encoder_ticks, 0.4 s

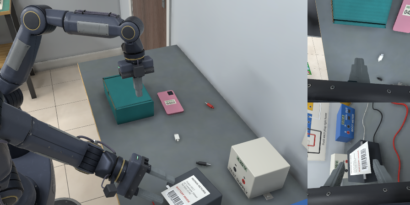R joints -12 11 -20 133 -141 42 32, 485 -354 103, 79 -44 -43, -52 -11 -85, 61. L joints -26 40 3 62 -11 83 -59, 526 2 175, 0 -17 -99, 100 0 0, 0. Torso joints 378. Base. Camera 302 -844 810, 25 75 -61, 94 -33 -2
1916,2172,1824,3557,447,2529,2410,61,1753,2503,2085,2753,1921,2991,1371,0,378,0,0,2048

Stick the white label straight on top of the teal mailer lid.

1938,2202,1821,3531,411,2517,2442,61,1753,2503,2085,2753,1921,2991,1371,0,379,0,0,2048
